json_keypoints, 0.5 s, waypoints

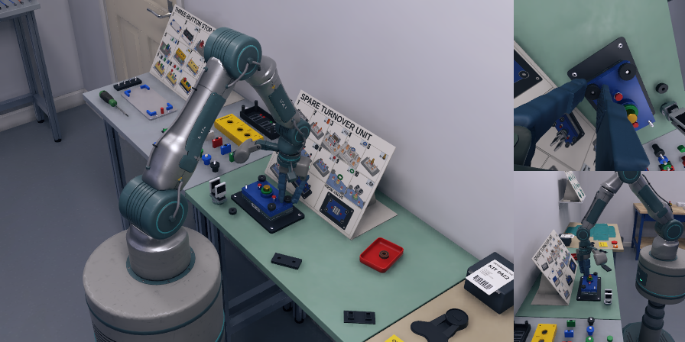R 518 7 925, -5 8 -100, -50 86 10, 22. Base. Camera -745 -1081 2218, 59 56 -58, 68 -74 -2
{"arm": {"points": [524.9, -2.6, 1044.9, 528.7, -10.9, 923.4, 508.0, 25.1, 927.5]}, "base": [0.0, 0.0, 0.000]}

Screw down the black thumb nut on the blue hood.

{"arm": {"points": [522.9, -2.6, 1044.7, 521.4, -1.2, 924.3, 515.4, 17.7, 926.2]}, "base": [-0.4, -0.4, 0.000]}
